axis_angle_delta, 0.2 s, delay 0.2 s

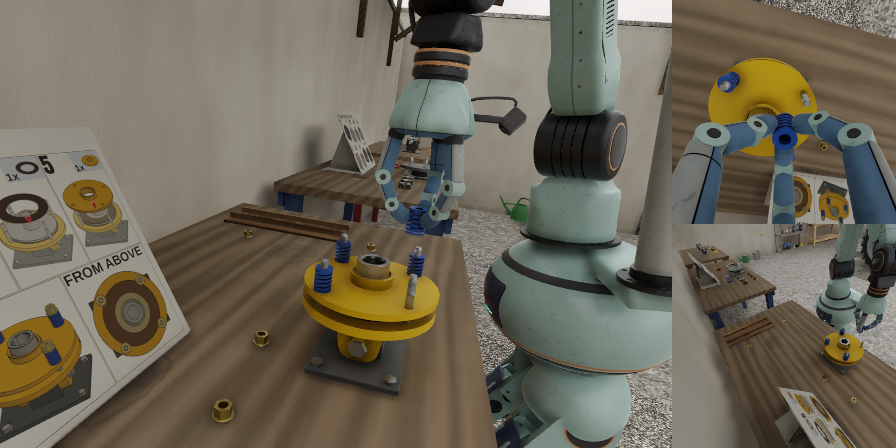R 232 337 1034, -2 2 -100, 31 95 1, 17, tips 0 -16 146, 15 9 145, -15 8 146. Base. Camera 230 812 1145, 20 -94 -28, -97 -24 11

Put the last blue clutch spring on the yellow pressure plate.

position: -0.9 2.9 -0.5; rotation: -0.15 0.36 0.92 9.4; gripper: 0.2; thumb: 0.0 0.7 -0.3; index: -1.0 -0.4 -0.5; middle: 1.0 -0.6 -0.5
base: 0.0 0.0 0.0
